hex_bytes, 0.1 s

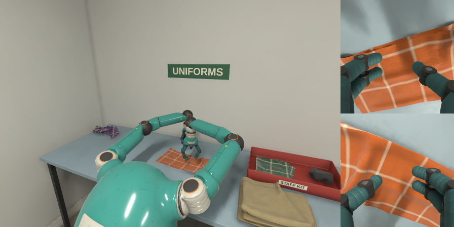R 115 643 1041, 0 100 0, -100 0 4, 42, tips 0 -31 145, 12 29 146, -12 29 147. L 110 645 1198, 2 100 4, 61 2 -79, 42, tips 0 30 146, 12 -29 147, -12 -29 146. Base. Camera 735, -1 32 95, 100 3 0

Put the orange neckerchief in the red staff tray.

7FC8578378038058C4A9B8008008008008008008008008007F583683D7E27E7770AA4800800800800800800800800800800800800
